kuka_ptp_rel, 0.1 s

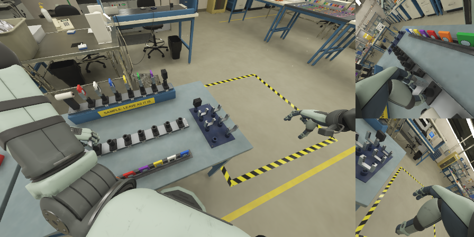R joints 157 48 14 104 28 -19 -59, 523 -329 192, -1 0 -100, 93 36 -1, 73, tips 12 -3 104, 20 82 105, 5 82 105, -9 34 56. L joints 149 35 -83 116 -60 -37 -108, 198 482 87, -8 9 -99, -61 79 12, 24, tips 12 -20 104, 17 -57 105, 3 -57 105, -11 -55 103. Torso joints 714. Base. Head 20 54. Camera 122 26 598, 56 20 -81, 34 -94 0

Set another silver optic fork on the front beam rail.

R: GRIP(73.0)
L: PTP_REL {A1 0.93, A2 -1.23, A3 -1.00, A4 0.15, A5 -0.63, A6 -1.24, A7 0.78}
L: GRIP(29.5)
L: SET_middle({middle_x 0.0, middle_y -1.1, middle_z 0.2})
